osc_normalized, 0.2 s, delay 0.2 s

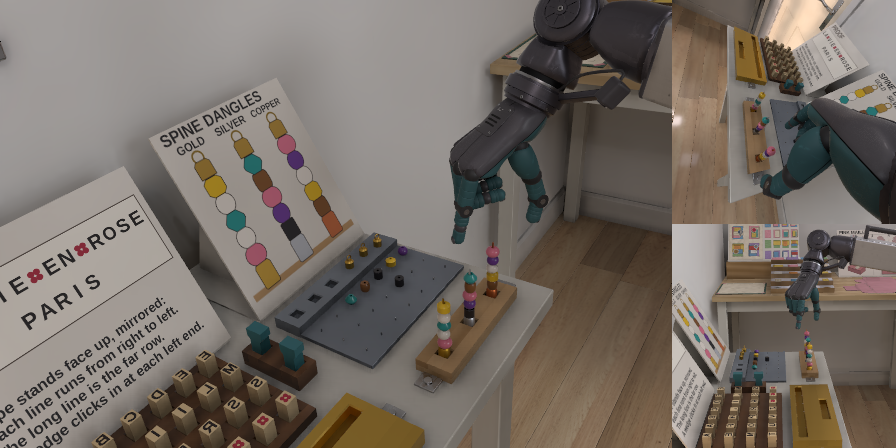R 637 198 916, -8 -3 -100, 27 96 -5, 50, tips 15 0 122, 16 94 121, 7 37 86, -9 31 78, -18 32 70. Base. Camera 186 635 1300, 76 -39 -51, -51 -85 -11

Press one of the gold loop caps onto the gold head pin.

[0.000, 0.000, 0.000, 0.000, 0.000, 0.000, 0.44, 0.007, 0.040, -0.032, 0.002, -0.044, -0.047, 0.000, 0.000, 0.000, 0.000, 0.000, 0.000, 0.000, 0.000, 0.000, 0.000, 0.000, 0.000]
